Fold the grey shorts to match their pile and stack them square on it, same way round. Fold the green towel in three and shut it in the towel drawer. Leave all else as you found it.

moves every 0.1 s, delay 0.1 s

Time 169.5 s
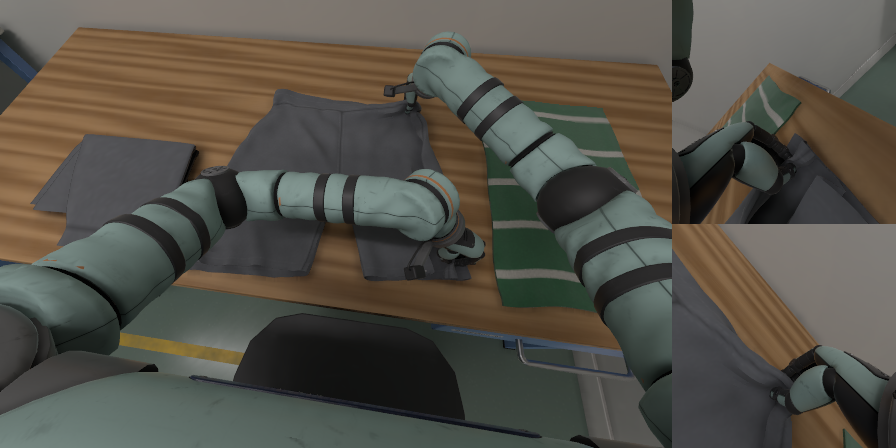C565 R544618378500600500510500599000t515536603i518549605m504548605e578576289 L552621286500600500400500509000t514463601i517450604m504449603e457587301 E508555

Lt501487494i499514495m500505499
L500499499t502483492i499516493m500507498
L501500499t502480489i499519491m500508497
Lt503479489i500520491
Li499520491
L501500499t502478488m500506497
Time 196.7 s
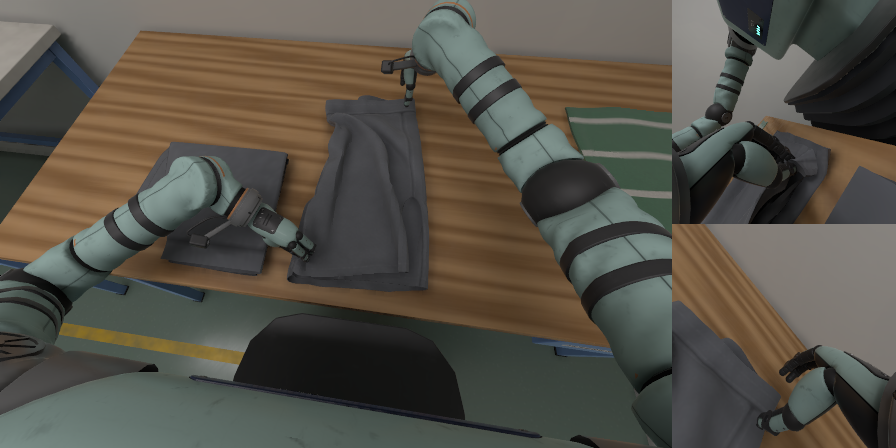C565 R540607380500600500506500600052t512507605i518571605m503572606e572574291 L484617289534593485415537538000t514462603i518451606m504456604e391595266 E508555

R502510501
R502510500
R501511500
R501511500
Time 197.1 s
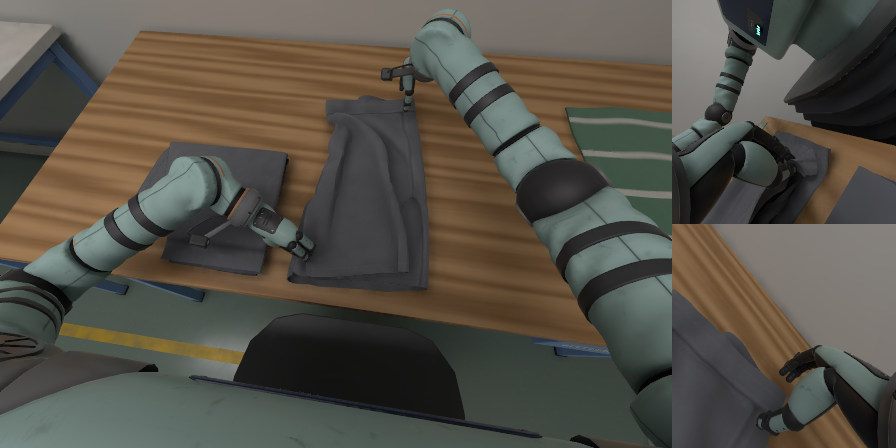C565 R541613382500600500506500600053t512507605i518572605m503572606e571575291 L484617289534593485415537538000t514462603i518451606m504456604e391595266 E508555

R501511499
R500511499
R501506499
R501500498
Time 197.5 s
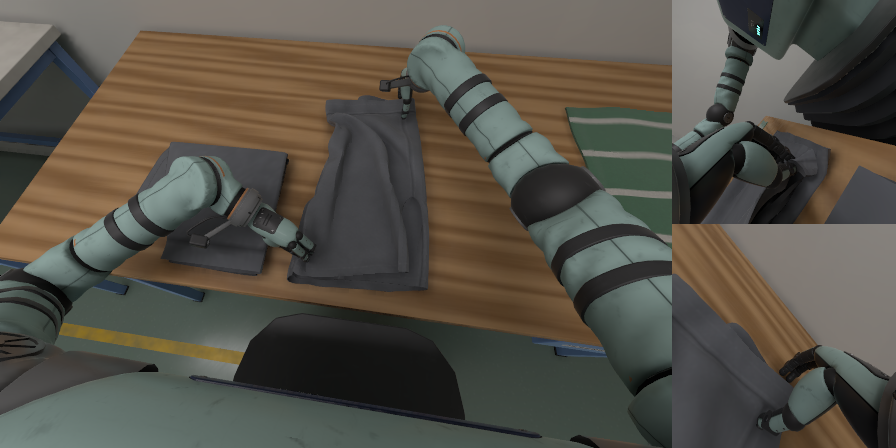C565 R541618382500600500506500600053t512507605i518572605m503572606e570576290 L484617289534593485415537538000t514462603i518451606m504456604e391595266 E508555

hold
hold
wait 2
R500499497t500502500i500498500m500499500
R500499496t501511499i500493500m501496499
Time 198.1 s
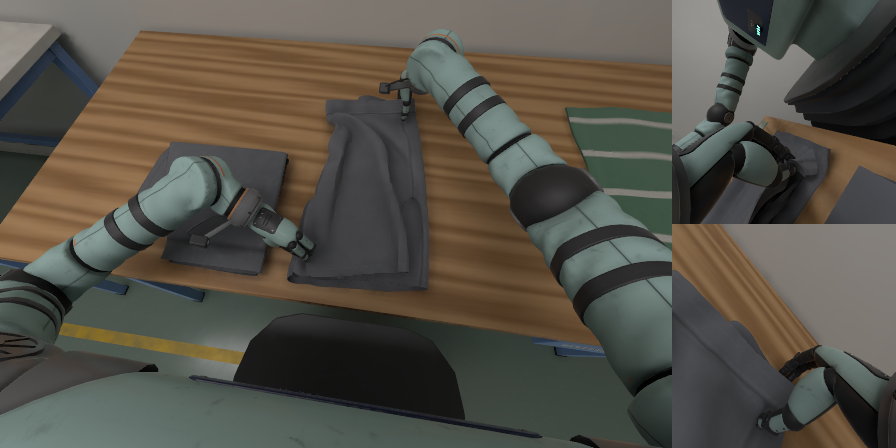C565 R541619382500600500506500600053t512507605i518572605m503572606e570576290 L484617289534593485415537538000t514462603i518451606m504456604e391595266 E508555

R501499496t500504500i500496500m500495500
R501499496t500507500i500494500
R500499495t501518497i500486498m500492499
R500498495t502530491i499479495m500488497
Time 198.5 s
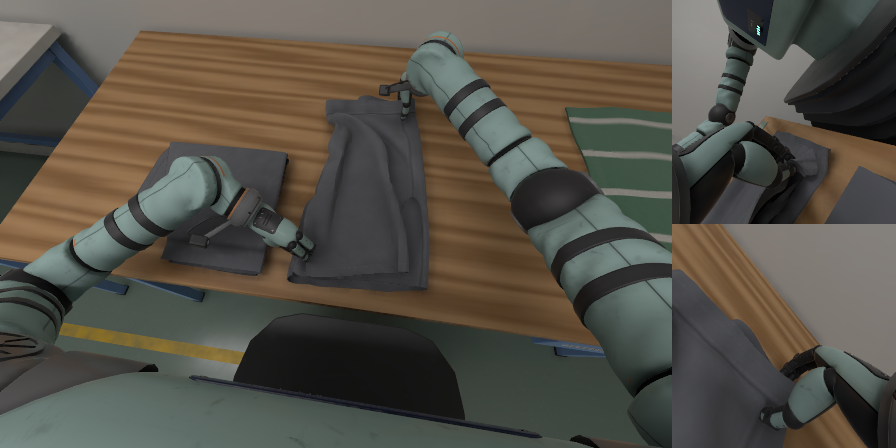C565 R541620381500600500506500600042t513513605i518567605m503568605e571578290 L484617289534593485415537538000t514462603i518451606m504456604e391595266 E508555

R500498496t503530489i499479494m501487496
R500498496t502519493m500489498
Rt500504500i500495500m500494500
R501499497t500500501i500497500m500498501
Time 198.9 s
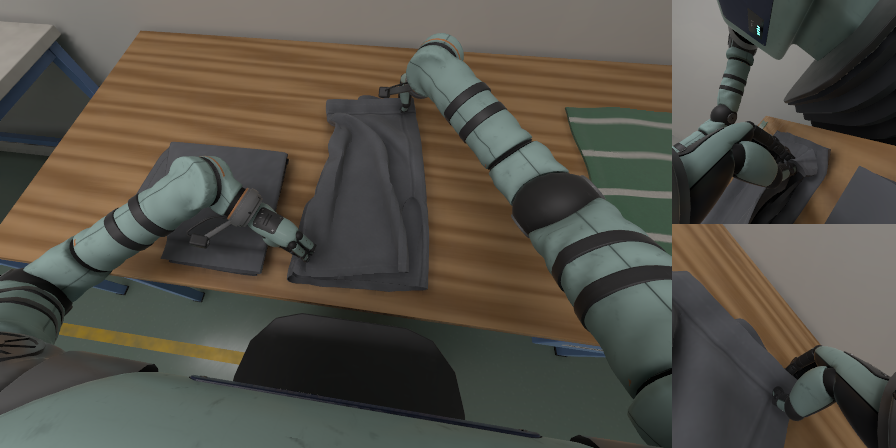C565 R541619380500600500506500600002t514537599i517549602m504554602e572579289 L484617289534593485415537538000t514462603i518451606m504456604e391595266 E508555

R500499496t499497502i500497501m500500502
R500498496t499497502i500498500m500500501
R501498496t499495502i500500501m500500501
R501498496t499491503i501504501m500500501
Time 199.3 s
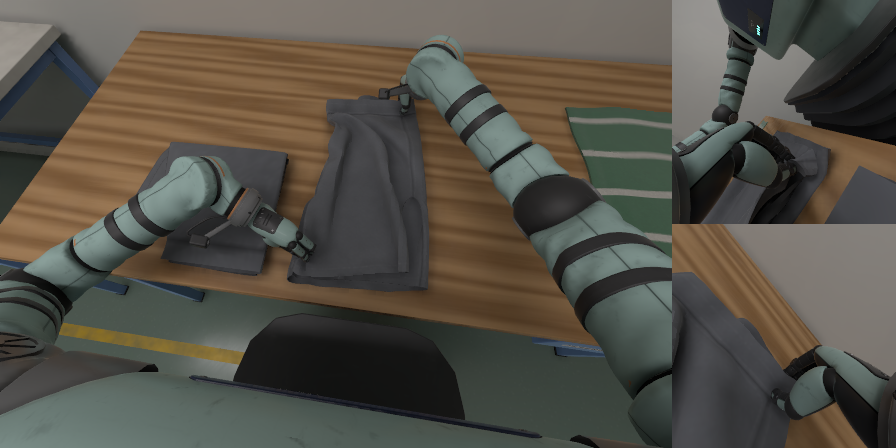C565 R541620379500600500506500600004t514534601i517549604m504553604e572580288 L484617289534593485415537538000t514462603i518451606m504456604e391595266 E508555

Rt500497502i501502501m500501501
R500498497t501505499i500497499m500499499
R501499496t502518494i499489497m500495498
Rt503526487i499483493m500491496
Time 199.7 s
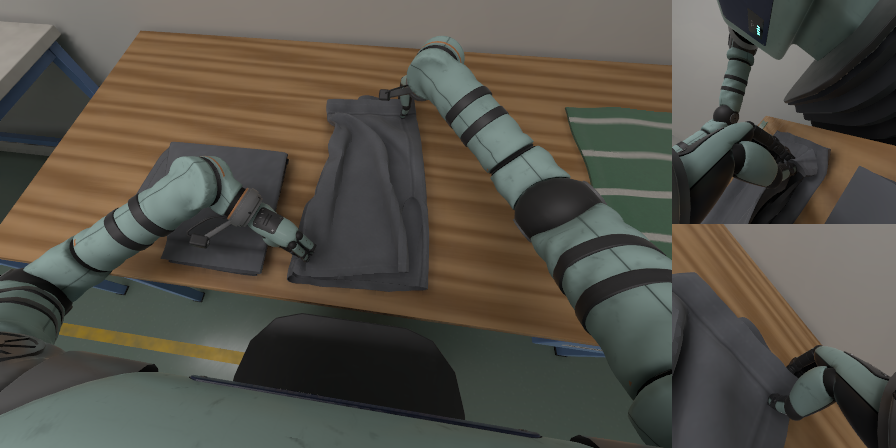C565 R541619378500600500506500600011t513529604i518551605m504553605e573580288 L484617289534593485415537538000t514462603i518451606m504456604e391595266 E508555

R501498497t503523488i499485493
Ri499484492m500493497
hold
R501499498t505522488i503483493
